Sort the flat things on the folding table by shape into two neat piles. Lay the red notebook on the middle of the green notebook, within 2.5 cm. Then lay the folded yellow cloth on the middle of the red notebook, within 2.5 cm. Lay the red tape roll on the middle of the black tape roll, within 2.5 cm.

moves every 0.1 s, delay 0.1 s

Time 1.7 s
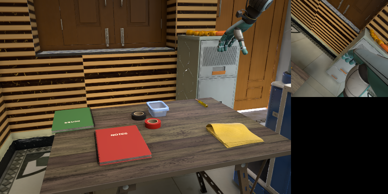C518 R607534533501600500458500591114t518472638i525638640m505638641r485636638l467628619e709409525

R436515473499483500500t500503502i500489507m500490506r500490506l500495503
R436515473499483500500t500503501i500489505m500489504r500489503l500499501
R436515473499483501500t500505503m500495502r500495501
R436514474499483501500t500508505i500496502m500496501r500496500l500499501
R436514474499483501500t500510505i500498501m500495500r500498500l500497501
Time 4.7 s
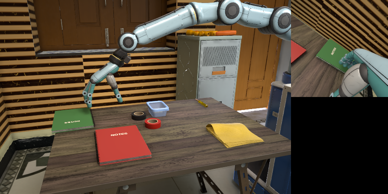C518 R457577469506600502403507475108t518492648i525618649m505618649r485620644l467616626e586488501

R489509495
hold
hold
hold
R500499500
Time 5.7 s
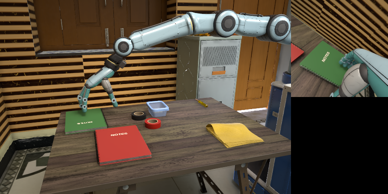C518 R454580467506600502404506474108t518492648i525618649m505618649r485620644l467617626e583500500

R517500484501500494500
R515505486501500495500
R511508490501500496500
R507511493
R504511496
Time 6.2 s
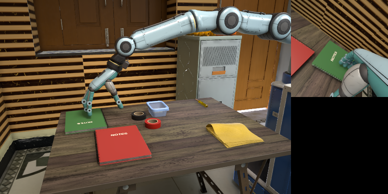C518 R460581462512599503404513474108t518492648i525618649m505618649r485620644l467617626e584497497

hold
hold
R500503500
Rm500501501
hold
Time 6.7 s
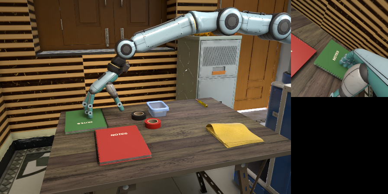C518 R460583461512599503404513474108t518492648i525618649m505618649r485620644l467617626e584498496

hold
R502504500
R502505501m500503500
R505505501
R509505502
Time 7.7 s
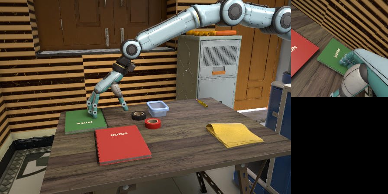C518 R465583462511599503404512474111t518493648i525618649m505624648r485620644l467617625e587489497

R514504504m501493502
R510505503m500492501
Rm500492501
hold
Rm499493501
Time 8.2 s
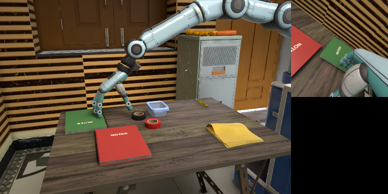C518 R469583463511599503404511474109t518493648i525618649m505620649r485620644l467617625e589482497

hold
hold
R503496496t500496499i500504500m500500501r500504500l500505497
R505488491t500492497i500508498m500506499r500508499
R507482478500500499500t500490496i500510496m500510497r500510497l499510494
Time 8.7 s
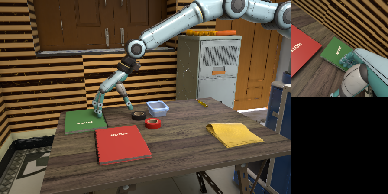C518 R470583463512599503404512474112t518490648i525622649m505619650r485622644l468618625e589482497

R507480466500500501500t500488494i500511494m500514494r500510495l500510494
R509485454500500502500t499487493i500511493m500513493r500509495l499513491
R512492446499500503500t500489493i500511492m500512492r500508494l499514490
R513495440499500504500t497490494i500511492m500511492r500507494
R513498437499500504500t500490493i500511492m500511492r500512490l498511490
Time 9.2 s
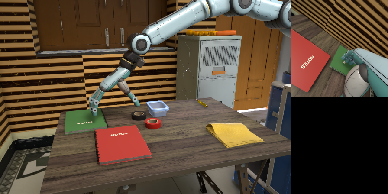C518 R473577447510599503404510474114t518472638i525638639m505639640r485637637l467633615e592479490

R513499437499500504500t501490491i500511491m500510492r500509493l497511489
R514500437499500504500t502490490i500510490m500509491r500511491l496513486
R514503438499500504500m500507493r500509492
R513508441499499504500l499505494
R511517451l500502498
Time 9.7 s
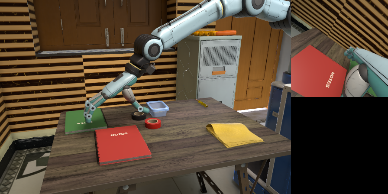C518 R479577421504600501404504474114t518457626i525654626m504654627r485654623l463649599e597480477

R509525464499500502500
R506528478
R503526489
R501518496
hold
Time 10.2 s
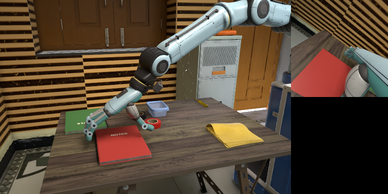C518 R482587409502600501404502474114t518457626i525654625m504655626r485655622l464649599e598488469

hold
hold
hold
R499503499500499501500
R499507498500499502500
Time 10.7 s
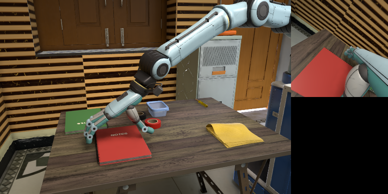C518 R482588409502600500404502474114t518457626i525654625m504655626r485655622l464649599e598490468

R499510498
R499509498
hold
R500503500
hold
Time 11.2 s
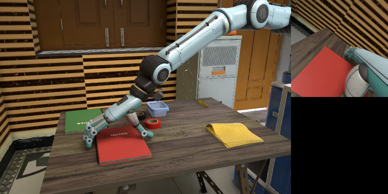C518 R481592408500600500404500473114t518457626i525654625m504655626r485655622l464649599e597492468

hold
hold
Rt500502501i500498502m500498502r500498502l501498503
Rt500506504i500495505m500495505r500495505l502495506
Rt500508508i500492508m500492508r500492508l502492509
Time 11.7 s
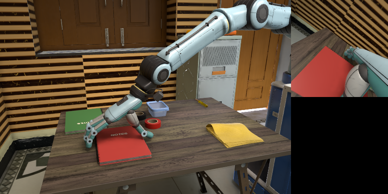C518 R481592408500600500404500473114t518458626i525653626m504653627r485654623l464647602e597492468

Rt500510509i500490509m500490509r500490509l502492509
Rt500511508i500489509m500489509r500489509l501491508
Rt500510506i500489508m500489508r500489508l501491508
Rt500500502i500501499m500488508r500489508l500496503
Rt500499499i500497501m500498500r500499500
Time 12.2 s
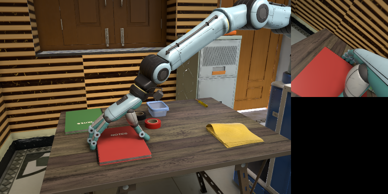C518 R481591408500600500404500473114t518469636i525641638m504641640r485640636l467633616e597492468

Rt500509504i500493503m500496499r500497501
R502504500500500499500t500520508i500486506m500493500r500494502
Rt500521509i500484506m500491502r501494502
Rt500521508i500480508m501486505r501493502l500500501
R501502501t499527509r501494502l500496503
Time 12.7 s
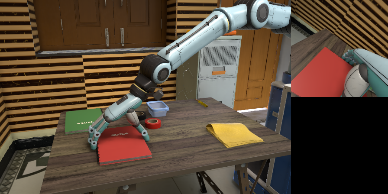C518 R481591408500600500404500473114t519470638i525639639m504639640r485638637l466633615e597492468

R501502501r500496502
R501502501
hold
R501501500t498527508r501494502
hold
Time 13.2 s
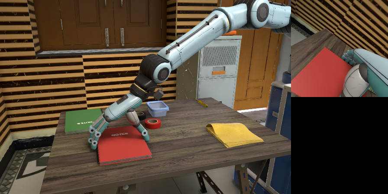C518 R481591408500600500404500473114t520471639i525639639m505639641r485638637l467629618e598491468

hold
R500496500t497525508r500493503
R500489500
R499480502
R497471504
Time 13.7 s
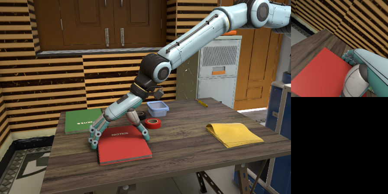C518 R481590408500600500404500473114t520472639i525639639m505639641r485638637l466629618e598491468

R492467512t497525508r501492503
R487468522
R478474535500499500500
R472483546
R467494554500498500500
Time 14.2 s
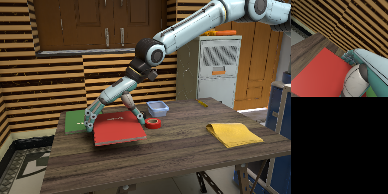C518 R476578416500600500404500472114t519471639i525639639m505639641r485638637l467629618e597485472

R465497557
R464497558
R464499559500499500500
R465499558500499500500
R466500555
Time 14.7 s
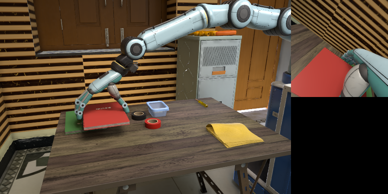C518 R461577440501600500405501470114t519471639i525639639m505639641r485638637l466629618e589491485

R470505549500499500500t497525507i499483506m500487503r501491503
R475512541
R482519529
R489522518500499501500
R495521509t495523507m501486503
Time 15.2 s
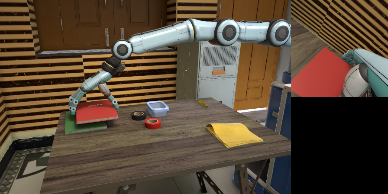C518 R450582457501600500405501469114t520472639i525639639m504639641r485638637l466629618e583508495

R498516504
R499510501
hold
hold
hold
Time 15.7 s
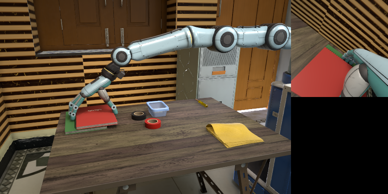C518 R449587459500600500405500468114t520472639i525639639m505639641r485638637l466629618e582515496

Rt494523507i500482506r501490503
hold
R501501500t498511505i500491504m500493502r500495502
Rt501500500i499500500m500500501r500500501
Rt499500500i500501500m500501500r500501500l500501500
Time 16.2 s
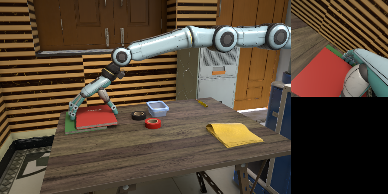C518 R449587458500600500405500468114t519471639i525640639m505639641r485639637l466629618e582515496

Rt501500499i500501499m500501499r500501499l500501499
Rt499499499l500501499
Rt500498498i500500499m500500498r500501499l500501499
R501500500t498495497i500504496m500504495r500503497l500507495
Rt497492492i500507492m500505493r501506493l499514488
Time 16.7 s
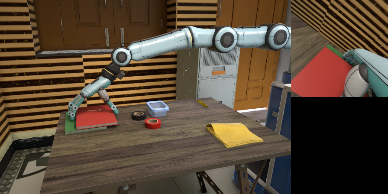C518 R449588458500600500405500468114t520469637i525642637m504642639r485641636l467628619e582516496

Rt498495495i500506495m500507494r500506493l499511490
Ri500502498m500504497r500505496l499507494
R499499500500500501500m500501499
R500498501499500505500t500501501i500499501l499504496
R501498502497500508500l499505495
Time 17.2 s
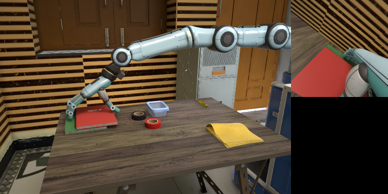C518 R449588458499600500405499468114t518462631i525648631m504648632r485649629l466640609e582515496

R501497502496500510500e506451503
R499498501497500511500e505464503
R495497499497500510500
R491495498497501510500
R487495497497501509500
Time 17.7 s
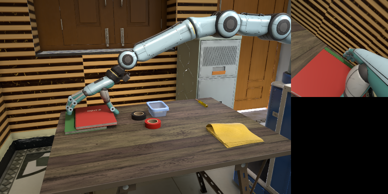C518 R448586458486599495406485468114t518463632i525648632m504648632r485649629l465644605e584500497

R486494496497500509500
R486495496498500508500t500502501
R489495496498500506500
R491497497498500505500
R493497497
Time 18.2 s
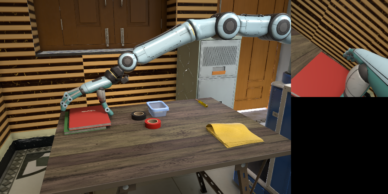C518 R442584457476597492408474470114t518462631i525648632m504648632r485649629l465644605e584502497

hold
hold
Rt501502501
hold
R500500500
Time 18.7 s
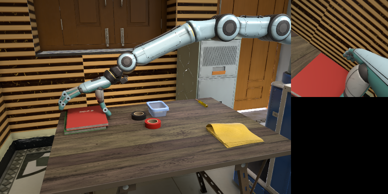C518 R441584456474596491409472470114t518463631i525648632m504648632r485649629l465644605e583504497

hold
R505493500500498500500t500501500i500496503m500497503r500495504l501496504
R514482500501495500500t499500500i500492506m500494506r500492506l502493507
R526470500501491500500t500499500i500490508m500491508r500490508l501491509
R537464499502487499500t500499500i500489508m500490508r500489508l500490508e519441509
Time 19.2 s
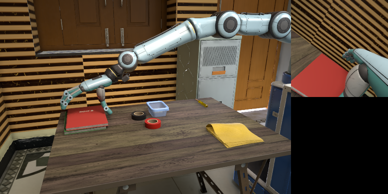C518 R443581456474596491410472467114t518464632i525642637m504643637r485642634l467639610e584501498

R546466498503483498500i500489507m500489507r500489507l500490508e523440510
R554473494503480498500i500489507m500489507r500489506l500491507e526443509
R562480491503479498500i500490506m500489506r500490505l500491506e530451508
R567488488503478498500i500489504m500489503r500490503l500493504e532459507
R569494486503477497500i500493502m500494501r500496501e532465505
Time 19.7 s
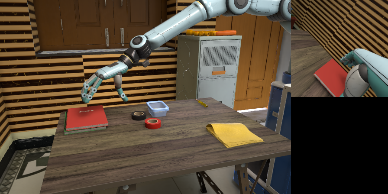C518 R464569454477597489421475445114t518463632i525625648m505626649r485625644l466623622e594478501

R570498485503477497500i500497500m500495500r500496500
R570500484503477497500t500504503i500503499m500499500l500498501
R570500484503477497500t500500501i501507498r500500499l500501500
R570501485503477497500t500503503i501504498m500499500r500499500l500502499
R570501485503477496500t500506504i500503498l500501500
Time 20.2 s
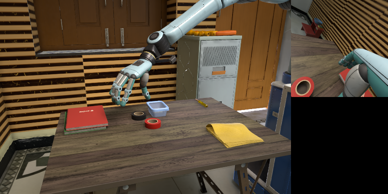C518 R492568448483598488442480421114t518465633i525616651m505620649r485620644l466621624e607465503

R570501485504477496500t500510506
R570500484504477496500t500509505i500504498l501498501
R570500484504478497500t500505503l500498501
R570500484503478497500
R570500484503477497500t500504502i500509497
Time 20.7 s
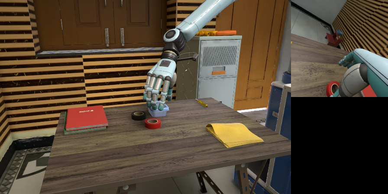C518 R521569442490599489468486406114t518475640i525613651m505619649r485619645l467618625e618456502

R570500484503477496500t500507504
R570501484504477496500t500510506l500502499
R570500484504477497500t500510505
R570501484504477497500t500510503
R569502485504478497500t500513503i501500500m500497500
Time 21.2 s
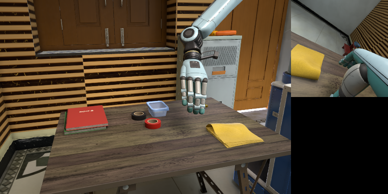C518 R549569436495600491499491400112t518488647i524617650m505619649r485619645l467618625e628448500

R565508485503479497500t500501500i501505498m500499500
R555517488503482497500t500499499i500503498
R542525491502486497500t500497499i500506498m500501500
R526529494m500501500e494509489
R513527497
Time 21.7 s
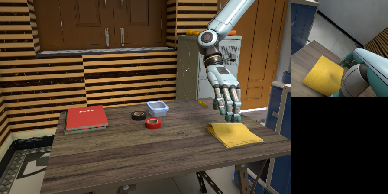C518 R572574431500600495524495403106t518493648i525615651m505618649r485619645l467618625e635446495

R505518499
hold
hold
hold
hold
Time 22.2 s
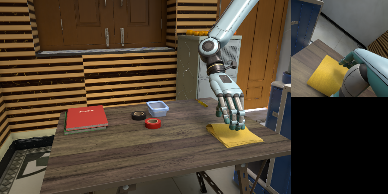C518 R575580431501600495526495404107t518493648i525616651m505618649r485619645l467618625e633448493

R500505500
R500510500
R500516500
R500517500
R500516500
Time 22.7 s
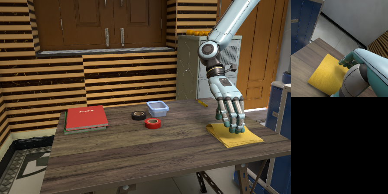C518 R575584431501600495526495404107t518493648i525616651m505618649r485619645l467618625e632450493

R500514500
R501513500
R501510500
R500506500501500500500i501506498
Ri501507497
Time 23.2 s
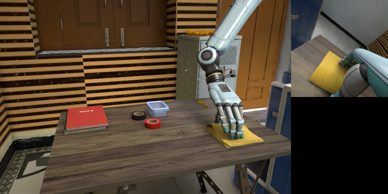C518 R574588431501600494526494404107t518492648i525616651m505618649r485619645l467618625e630454492

R501505500i501508496
hold
Ri500503496
Rt499501500i500499499m500500501
R501505501t499503501i499492502m500497501r500499500l500499501
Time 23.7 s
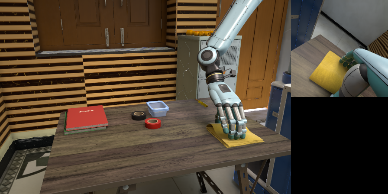C518 R574588431501600495526495404111t518492648i525622647m505619648r485619645l467618625e630454492

R500505503t499506501i500489503m500494501r500495500l500496502
R500505505502500500500t499510501i500488502m500490501r500492500l500493503
R499505507t499512500i500488501m500487501r500490500l500492503
R499505508t499511500i500488500m500487501r500490500l500491503
R499506509t500511500i500488500m500487500r500489500l500492502
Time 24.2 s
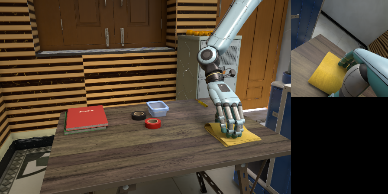C518 R574588432501600496526496404092t518500648i525607649m505612649r485609645l467609629e630453492

R499506510t500511500i500489500m500488500r500489500l500491501
R499506510t500512500i500488500m500488500r500490500l500490500
R500506510t500511500i500488500m500488501r500490500l500490500
R500506510t500511500i500488500m500488501r500490500l500490500
R500506510t500511500i500502500m500502500r500489500l500490500
